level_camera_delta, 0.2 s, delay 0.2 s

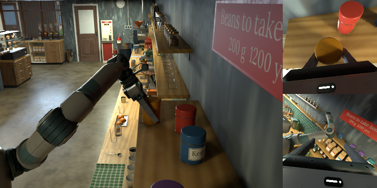R -542 296 565, 84 17 51, 54 -36 -76, 128. L 49 445 994, 55 83 2, 3 1 -100, 76. Camera 476, 0 33 94, 100 1 0

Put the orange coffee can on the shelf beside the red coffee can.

R500500500500500500500 L500500499500500500540
